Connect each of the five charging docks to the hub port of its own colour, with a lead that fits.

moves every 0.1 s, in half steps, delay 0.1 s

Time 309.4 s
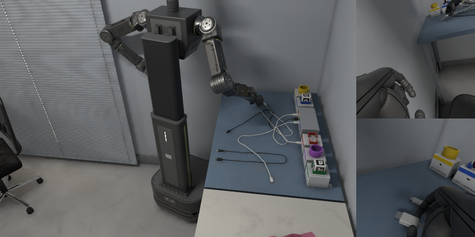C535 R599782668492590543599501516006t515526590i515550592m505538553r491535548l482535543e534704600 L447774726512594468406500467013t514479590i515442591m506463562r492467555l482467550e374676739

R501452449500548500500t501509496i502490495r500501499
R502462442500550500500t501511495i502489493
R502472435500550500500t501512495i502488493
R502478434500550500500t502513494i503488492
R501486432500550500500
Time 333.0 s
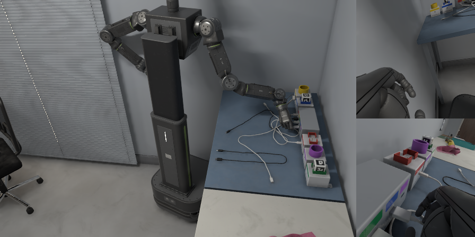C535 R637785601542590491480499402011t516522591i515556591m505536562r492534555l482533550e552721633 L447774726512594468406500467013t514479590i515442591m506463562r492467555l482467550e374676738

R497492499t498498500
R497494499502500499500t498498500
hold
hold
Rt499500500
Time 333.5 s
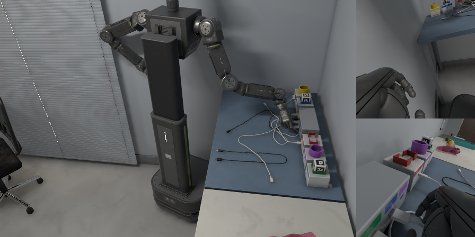C535 R637784601543590492480500402013t514521591i515556591m505536562r492534556l482533550e551721633 L447774726512594468406500467013t514479590i515442591m506463562r492467555l482467550e374676738

hold
Rt500501500
Rt501502500i500498501
Rt501505500i500496501
R502500499i500495500
Rt501504500i501494500
Ri501494500
Rt500502500i500495500
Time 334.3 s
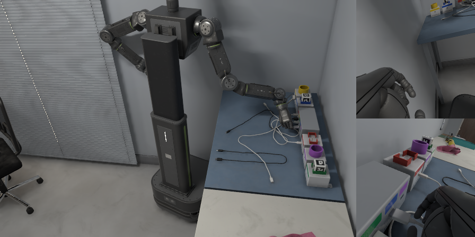C535 R637784601543590492480500402005t514526591i515551592m505536562r492534556l482533550e552721633 L447774726512594468406500467013t514479590i515442591m506463562r492467555l482467550e374676738

Rt500502500i501494500
Rt500502499i501495499
Rt500504499i501496499
Rt500504500
Rt500500499
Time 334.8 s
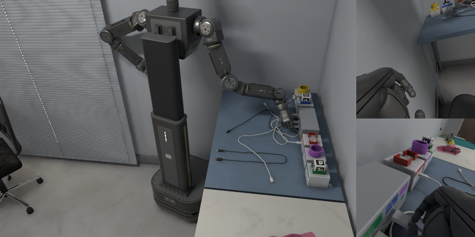C535 R637784601543590492480500402000t515529590i516543592m505536562r492534556l482533550e552721633 L447774726512594468406500467013t514479590i515442591m506463562r492467555l482467550e374676738

Rt501505497i501494496m500500499r500500499l500500499
Rt501511494i502489492m500500497r500500497l500500498
Rt502515492i503486490
Rm500500497l501500498
Rt502516491i503485489m500500497r500500498l501501498
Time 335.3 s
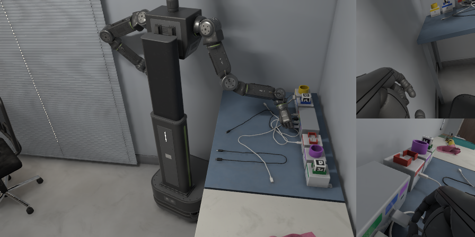C535 R637784601543590492480500402000t514530590i516543592m505536559r492534553l482533548e552721633 L447774726512594468406500467013t514479590i515442591m506463562r492467555l482467550e374676738

Rr500500498
R503500503m500500497r500500498l500500498
R506500504
R508498506m500500498r500500498l500500498
R512498504
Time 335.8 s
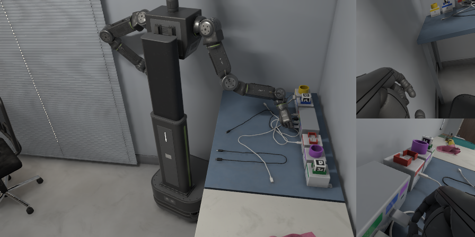C535 R637784601542590492480500402000t514530591i516543592m505536555r492534550l482533545e552721633 L447774726512594468406500467013t514479590i515442591m506463562r492467555l482467550e374676738

R516500503m500501498r500501498
R517500500
R519500500
R522500501
R523500500i504484488r499501499l500501499
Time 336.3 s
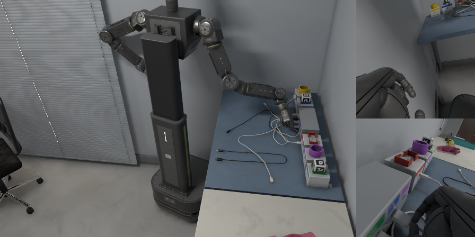C535 R638784601542590491480500402000t513530591i516544593m505537553r492534548l482533544e554720633 L447774726512594468406501467013t514479590i515442591m506463562r492467555l482467550e374676739

R523502500
R525502499
R528502501
hold
hold
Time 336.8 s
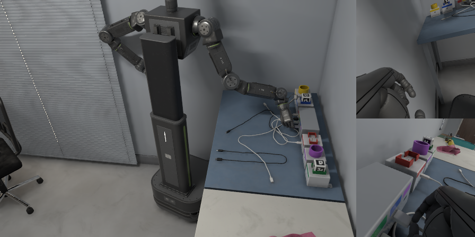C535 R639784601542590491479500402000t513531591i516544592m505537553r491535548l482534543e555720634 L446774726512594468406501467013t514479590i515442591m506463562r492467555l482467550e374676739

hold
hold
R513500502t503514492i503485490r500501500
R501498502500500500500t502507496i501494495m500501503r500500502l500500501
R499498503t502499499i500504498m500499508r500499503l500499504
Rt501496500i499508499m500500506r500498506l500499506
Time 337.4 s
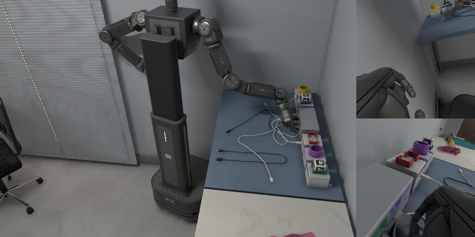C535 R639784601542590491480500402000t513531590i516545592m505538555r491535549l482534544e555720633 L447774726512594468406501467013t514479590i515442591m506463562r492467555l482467550e374676739

Rt501494501i499508500m500500503
Ri499507501m500500502r500500504l501499503
Rm500500502r500500502l500500501
Rt500499500i500501500l500500501
Rt500501500i500498500m500500502r500500501
